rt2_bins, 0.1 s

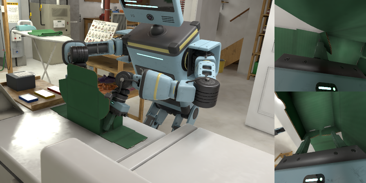R 543 -95 77, 1 1 -100, 100 -1 1, 71. L 566 112 25, 35 -14 -93, -3 -99 13, 0. Base. Camera 1234 807 517, -73 -60 -33, -65 76 7

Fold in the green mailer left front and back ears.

0 128 128 128 128 128 128 88 130 137 128 130 132 128 254 128 128 128
